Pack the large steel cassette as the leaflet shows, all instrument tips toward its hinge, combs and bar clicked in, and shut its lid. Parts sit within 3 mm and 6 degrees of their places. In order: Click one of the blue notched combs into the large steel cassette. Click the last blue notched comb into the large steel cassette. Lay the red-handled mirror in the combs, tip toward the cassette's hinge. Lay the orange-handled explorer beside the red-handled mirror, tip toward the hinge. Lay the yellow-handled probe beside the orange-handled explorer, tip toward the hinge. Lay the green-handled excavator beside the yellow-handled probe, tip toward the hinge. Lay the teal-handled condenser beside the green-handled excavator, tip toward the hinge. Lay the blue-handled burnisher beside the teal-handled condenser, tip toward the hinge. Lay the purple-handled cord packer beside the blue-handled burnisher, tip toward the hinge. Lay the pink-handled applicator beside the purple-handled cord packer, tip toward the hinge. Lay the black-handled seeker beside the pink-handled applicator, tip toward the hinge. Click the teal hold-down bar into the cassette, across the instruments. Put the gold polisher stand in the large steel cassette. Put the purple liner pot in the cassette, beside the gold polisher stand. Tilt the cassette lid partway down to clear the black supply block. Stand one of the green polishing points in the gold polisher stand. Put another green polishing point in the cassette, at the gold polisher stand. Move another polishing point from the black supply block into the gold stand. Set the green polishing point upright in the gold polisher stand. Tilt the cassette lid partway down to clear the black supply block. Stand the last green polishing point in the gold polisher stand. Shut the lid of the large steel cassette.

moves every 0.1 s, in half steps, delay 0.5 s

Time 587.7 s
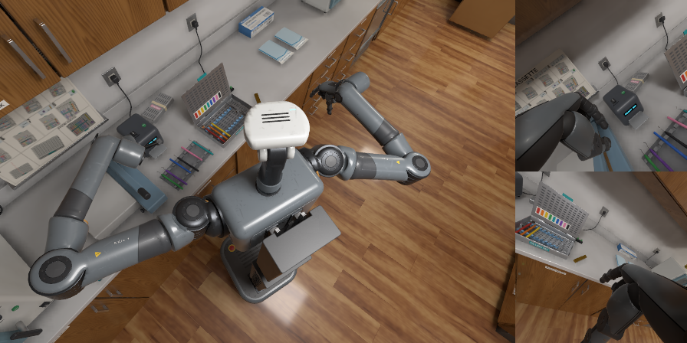C563 R582715447500600500447500585071t517487622i529605624m506544575r487540567e635679347 L398709370498600509572508431005t517469623i525439625m506456575r487460567e407647260

hold
hold
hold
hold
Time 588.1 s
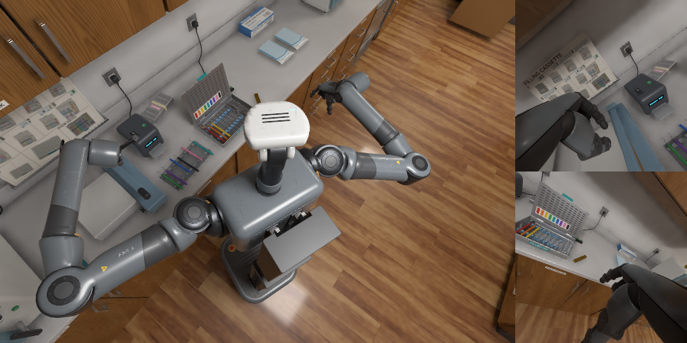C563 R582715447500600500447500585071t517487622i529605624m506544575r487540567e635679347 L385700358499600502582502443005t516469623i525439625m506456575r487460567e412648253

R500502500
R500506502500500502500
R499514504499500504500e498520502
R499520506498500508500e495534503
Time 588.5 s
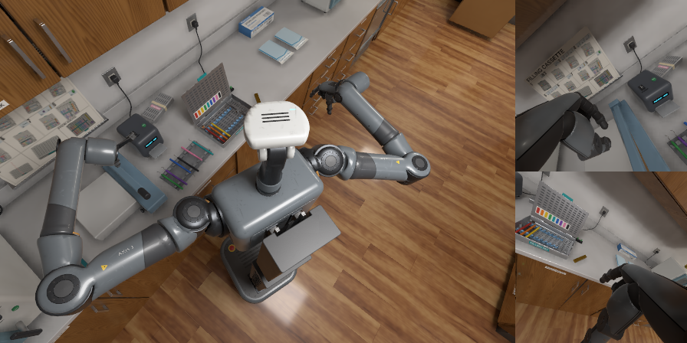C563 R582716448500600500447500585071t517487622i529605624m506544575r487540567e635679347 L384700357500600500584500446005t516469623i525439625m506456575r487460567e412648254

R495528505496500509500e495538505
R489536506496500511500e492544509
R482544508495498513500e488558510
R471552510495496515500e483564515
R457558509494494517500e475570519
